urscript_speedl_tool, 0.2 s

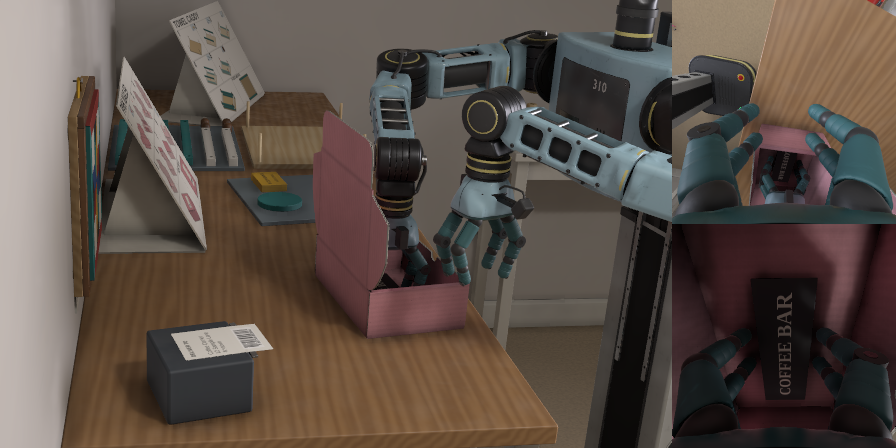R 118 643 1480, 0 100 0, 95 0 32, 67, tips 19 -41 131, 19 41 131, -19 42 131, -19 -41 131. L 226 519 1293, 0 100 0, -87 0 -49, 50, tips 19 33 131, 19 -33 131, -19 -33 131, -19 34 131. Base. Camera 661, 2 34 94, 100 -6 0

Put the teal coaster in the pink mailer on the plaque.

speedl(in_tool([0.000, 0.000, 0.000, 0.00, 0.00, 0.00]), a=5) # right
rq_move(102) # right
set_thumb([0.000, 0.000, 0.000]) # right
set_index([0.000, 0.000, 0.000]) # right
set_middle([0.000, 0.000, 0.000]) # right
set_ring([0.000, 0.005, 0.000]) # right
speedl(in_tool([0.000, 0.000, 0.000, 0.00, 0.00, 0.00]), a=5) # left
rq_move(140) # left
set_thumb([0.000, 0.000, 0.000]) # left
set_index([0.000, 0.000, 0.000]) # left
set_middle([0.000, 0.000, 0.000]) # left
set_ring([0.000, 0.000, 0.000]) # left
set_base([0.000, 0.000, 0.00])
